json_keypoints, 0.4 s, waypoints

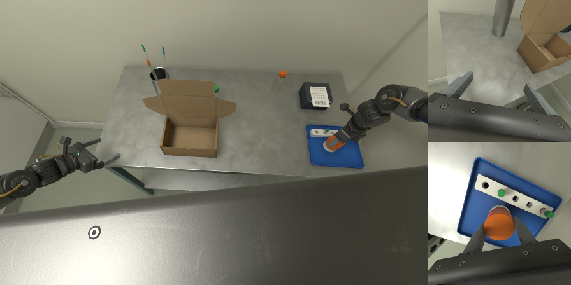R 409 -564 64, 0 0 -100, 43 -90 0, 57. L 467 377 101, 59 -57 -58, -67 -74 5, 110. Base. Camera 110 -7 818, 42 -5 -91, -11 -99 0
{"right": {"points": [409.3, -563.9, 184.0, 392.5, -528.8, 64.0, 426.0, -598.6, 63.9]}, "left": {"points": [396.4, 444.8, 170.1, 423.2, 328.6, 103.8, 510.5, 424.8, 97.9]}, "base": [0.0, 0.0, 0.000]}

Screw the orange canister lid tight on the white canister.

{"right": {"points": [409.5, -562.6, 179.9, 423.6, -531.5, 59.9, 395.4, -593.8, 59.9]}, "left": {"points": [396.4, 444.7, 170.2, 423.2, 328.5, 103.8, 510.5, 424.7, 97.9]}}
